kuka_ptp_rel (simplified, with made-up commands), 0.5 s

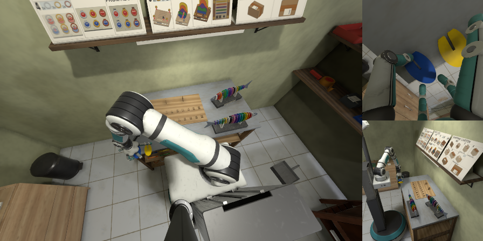R joints -58 52 102 -2 26 -119, 333 429 15, 0 -2 -100, -100 2 0, 75, tips 0 -45 147, 113 -36 129, 27 37 146, -27 36 146, -113 -37 129. Torso joints 766. Base. Head -14 59. Camera 7 174 896, 50 -13 -86, -24 -97 0

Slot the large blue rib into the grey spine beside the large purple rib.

PTP_REL {A1 -0.11, A2 -2.42, A3 1.28, A4 0.09, A5 1.14, A6 0.02}
GRIP(74.3)
